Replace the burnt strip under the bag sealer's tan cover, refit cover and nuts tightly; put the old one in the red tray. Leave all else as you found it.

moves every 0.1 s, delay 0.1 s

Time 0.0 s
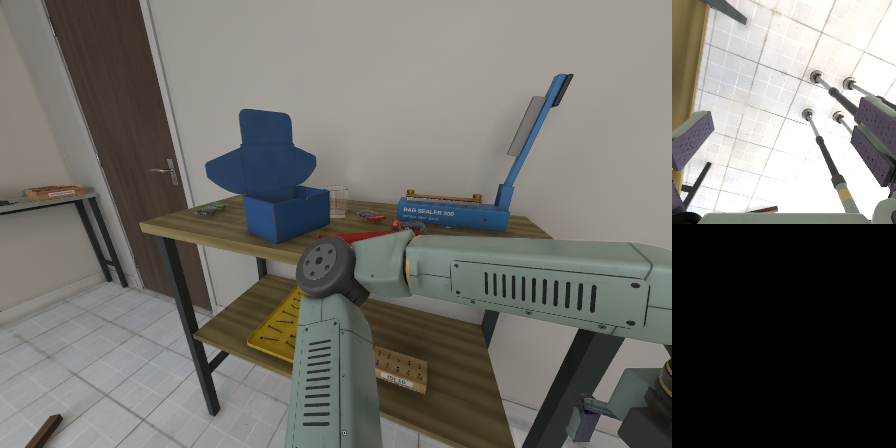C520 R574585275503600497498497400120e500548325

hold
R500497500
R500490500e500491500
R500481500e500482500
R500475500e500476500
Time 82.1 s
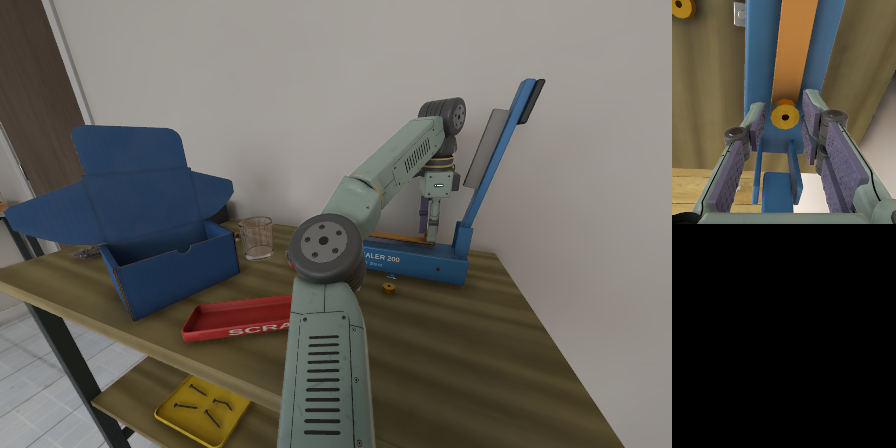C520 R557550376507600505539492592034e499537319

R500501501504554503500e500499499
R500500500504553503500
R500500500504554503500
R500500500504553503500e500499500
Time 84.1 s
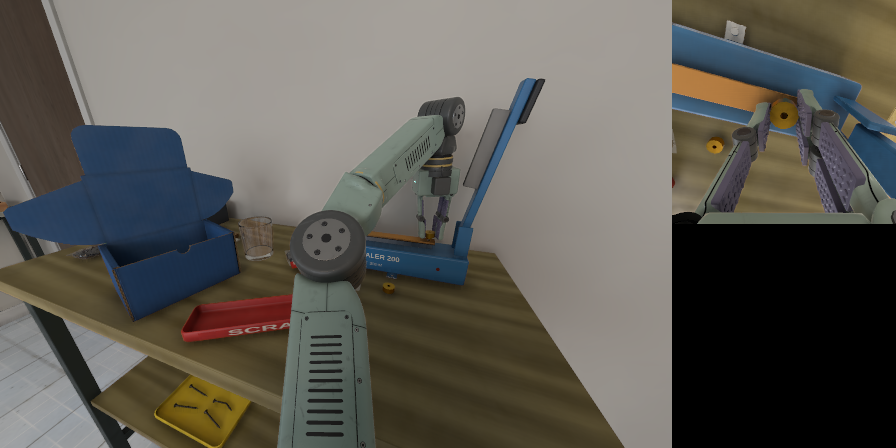C520 R557550376508600505600492504024e499536318

R499500500496447498500
R499500500496447498500e499501499
R499500500496446498500
R499500500496445497500e499501501
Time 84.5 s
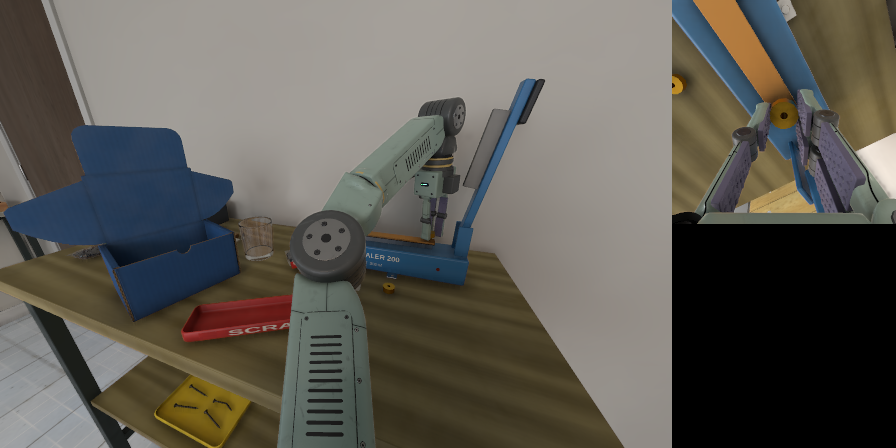C520 R558550376507600505562492578024e499536318

R499500500496446497500
R499500500496446497500e499501501
R500500500496446497500
R500500500496449497500e500501501
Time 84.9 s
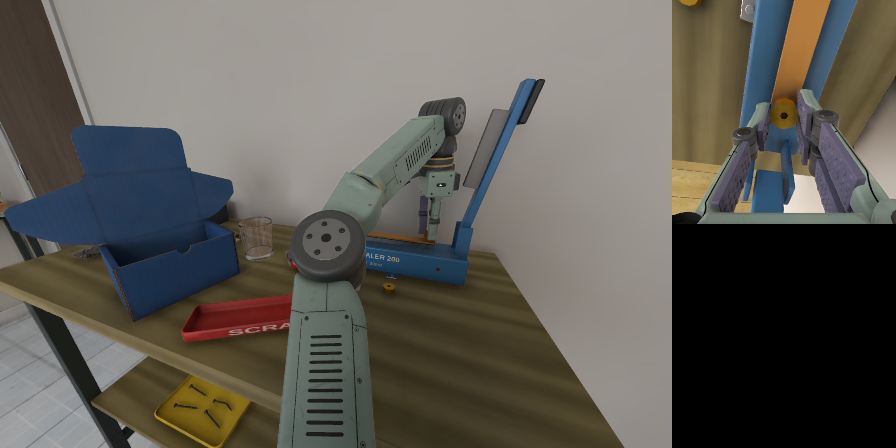C520 R558550376507600505491495600024e499536318

R500498500497463498500
R500496499499481499500
R500496499500492499500
hold
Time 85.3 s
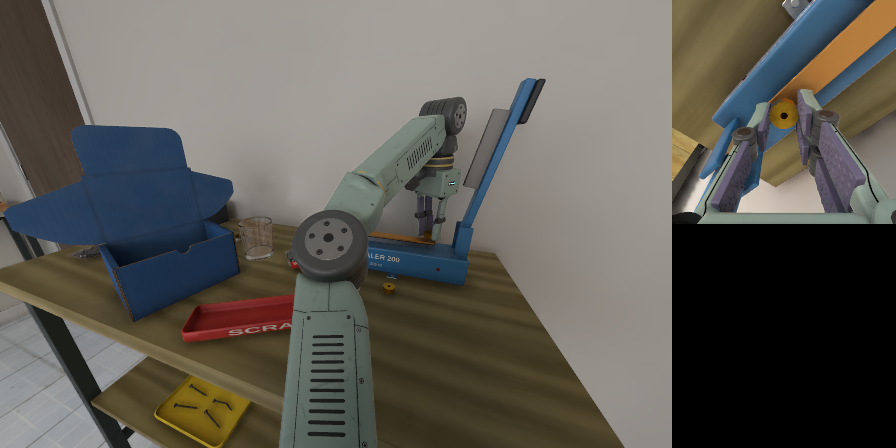C520 R558549376507600505457498590024e499535317

hold
hold
R499493499505501500500e495502501
R498486496509503500500e487500499
